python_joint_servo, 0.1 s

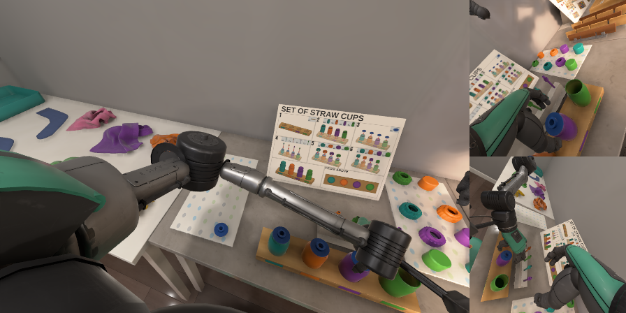R joints 107 79 -100 107 119 -64 -45, 433 -272 323, 3 0 -100, 38 92 1, 65, tips 15 7 125, 24 87 126, 7 86 125, -10 40 66, -21 39 60. L joints 67 7 -96 99 29 -75 79, 375 -158 124, 1 -1 -100, -92 38 -1, 68, tips 15 -5 125, 24 -88 125, 6 -88 125, -10 -40 66, -21 -39 60. Torso joints 389. Base. Head 28 42. Camera 81 38 613, 64 34 -69, 46 -89 -1
right.servo_j([1.859, 1.375, -1.749, 1.866, 2.071, -1.126, -0.786])
right.gripper.move(0.065)
right.move_thumb(0.015, 0.007, 0.125)
right.move_index(0.024, 0.087, 0.126)
right.move_middle(0.007, 0.086, 0.125)
right.move_ring(-0.010, 0.040, 0.066)
right.move_little(-0.021, 0.039, 0.060)
left.servo_j([1.176, 0.116, -1.674, 1.733, 0.499, -1.317, 1.371])
left.gripper.move(0.068)
left.move_thumb(0.015, -0.005, 0.125)
left.move_index(0.024, -0.088, 0.125)
left.move_middle(0.006, -0.088, 0.125)
left.move_ring(-0.010, -0.040, 0.066)
left.move_little(-0.021, -0.039, 0.060)
torso.move(0.389)
base.move(0.000, 0.000, 0.000)
head.move(0.483, 0.742)

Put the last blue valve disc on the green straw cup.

right.servo_j([1.859, 1.374, -1.749, 1.867, 2.070, -1.124, -0.784])
right.gripper.move(0.064)
right.move_thumb(0.015, 0.008, 0.125)
right.move_index(0.024, 0.086, 0.126)
right.move_ring(-0.010, 0.041, 0.065)
left.servo_j([1.215, 0.167, -1.636, 1.811, 0.547, -1.355, 1.352])
left.move_index(0.024, -0.089, 0.126)
